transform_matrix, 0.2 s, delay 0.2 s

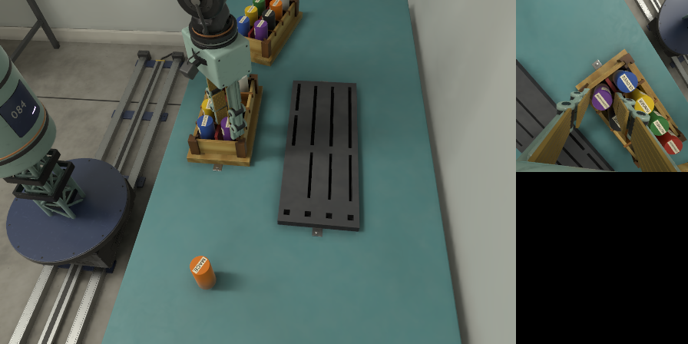R 771 -71 88, 0 0 -100, -72 69 0, 51. Camera 968 -684 775, -13 56 -82, 99 14 -5
matrix: -0.694 -0.720 0.000 0.771 -0.720 0.694 0.000 -0.071 0.000 0.000 -1.000 0.088; gripper: 0.051

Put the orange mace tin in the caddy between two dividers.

matrix: -0.706 -0.708 0.004 0.771 -0.708 0.706 -0.001 -0.086 -0.002 -0.003 -1.000 0.135
